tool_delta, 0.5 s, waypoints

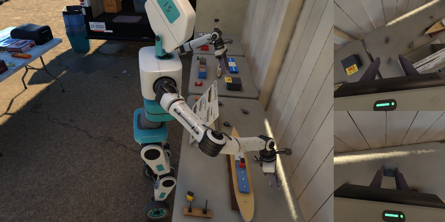R 536 929 625, 38 91 -18, -42 0 -91, 37. L 422 698 1386, 36 91 -20, -47 0 -88, 70. Base. Camera 1016, 0 61 79, 100 0 0

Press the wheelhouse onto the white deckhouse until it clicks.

R481428466529500439489 L500500500 B500500500
